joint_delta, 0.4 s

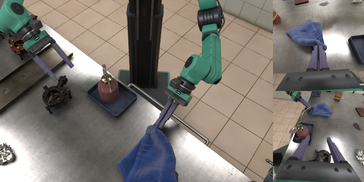R joints 9 73 -14 91 -64 59 -66, 490 -257 1045, 41 62 -67, 83 -55 0, 62. L joints 23 18 -13 75 -130 52 -39, 605 84 925, 61 -47 -65, -61 -79 0, 4. Torso joints 840. Camera 1001 34 1665, -58 -5 -81, -7 100 -1

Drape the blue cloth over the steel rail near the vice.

L408563508584537517492497
